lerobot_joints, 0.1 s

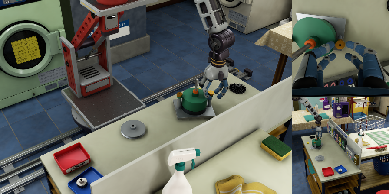R joints -8 70 76 0 34 -59, 830 88 96, 0 0 -100, 40 92 0, 28, tips 19 -22 146, 18 22 146, -18 20 147, -18 -20 146. Torso joints 565. Base. Camera 1536 -772 911, -64 46 -61, 58 81 0
{"j1.pos": -7.6, "j2.pos": 69.5, "j3.pos": 76.0, "j4.pos": 0.2, "j5.pos": 34.3, "j6.pos": -59.1, "grip.pos": 22, "thumb_x.pos": 18.7, "thumb_y.pos": -21.9, "thumb_z.pos": 146.2, "index_x.pos": 18.4, "index_y.pos": 22.4, "index_z.pos": 146.3, "middle_x.pos": -18.4, "middle_y.pos": 20.2, "middle_z.pos": 146.5, "ring_x.pos": -18.4, "ring_y.pos": -20.3, "ring_z.pos": 146.4, "t1.pos": 565.4, "forward.pos": 0.0, "left.pos": 0.0, "turn_left.pos": 0.0}

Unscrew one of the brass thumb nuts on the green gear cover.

{"j1.pos": -7.3, "j2.pos": 69.2, "j3.pos": 77.1, "j4.pos": 0.1, "j5.pos": 33.6, "j6.pos": -41.4, "grip.pos": 17, "thumb_x.pos": 18.7, "thumb_y.pos": -17.9, "thumb_z.pos": 146.2, "index_x.pos": 18.4, "index_y.pos": 18.4, "index_z.pos": 146.3, "middle_x.pos": -18.4, "middle_y.pos": 15.2, "middle_z.pos": 146.5, "ring_x.pos": -18.4, "ring_y.pos": -16.3, "ring_z.pos": 146.4, "t1.pos": 565.3, "forward.pos": 0.0, "left.pos": 0.0, "turn_left.pos": 0.0}
